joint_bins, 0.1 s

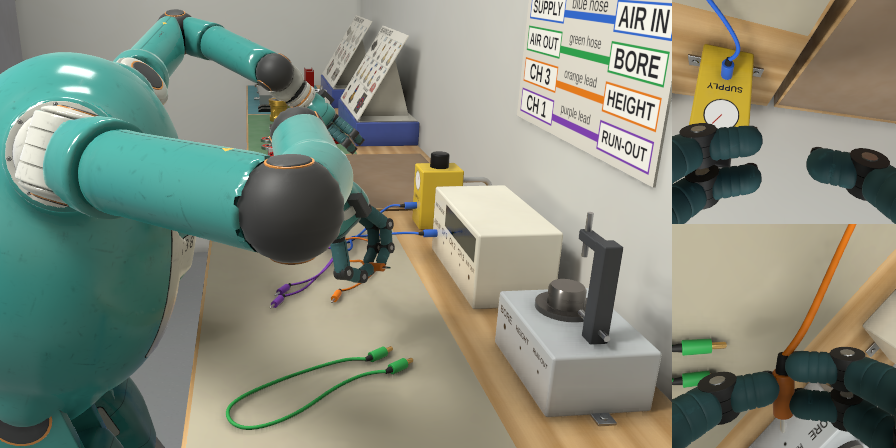R joints 84 68 -63 140 63 -82 46, 419 -138 114, 48 13 -87, 59 68 42, 4, tips 0 -11 129, 12 9 130, -12 10 130. L joints 62 105 -48 138 51 -68 -7, 468 384 173, 70 23 -67, -28 96 4, 23, tips 0 21 130, 12 -19 131, -12 -19 131. Torso joints 463. Base. Camera 236 -1039 512, 13 93 -34, 99 -13 2

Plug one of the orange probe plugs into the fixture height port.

126 136 124 126 122 135 101 0 128 128 128 128 128 128 128 128 128 128 128 128 128 128 128 128 46 128 128 128 128 128 128 128 128 128 128 128 128 128
